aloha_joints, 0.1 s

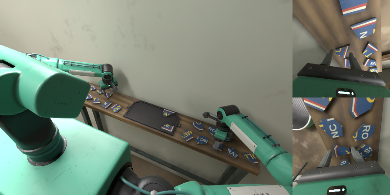R joints 83 64 -96 101 82 -82 133, 561 -416 36, -1 -7 -100, 100 -10 -1, 64. L joints 92 47 -108 96 75 -77 106, 639 315 39, 15 20 -97, -79 61 0, 51. Torso joints 636. Base. Camera -25 -283 780, 67 32 -68, 43 -90 0
[1.608, 0.816, -1.891, 1.681, 1.304, -1.339, 1.842, 0.47, 1.456, 1.125, -1.681, 1.759, 1.426, -1.423, 2.325, 0.58, 0.636, 0.000, 0.000, 0.000]

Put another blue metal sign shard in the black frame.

[1.599, 0.817, -1.891, 1.676, 1.301, -1.330, 1.840, 0.47, 1.449, 1.126, -1.682, 1.760, 1.422, -1.416, 2.325, 0.58, 0.636, 0.000, 0.000, 0.000]
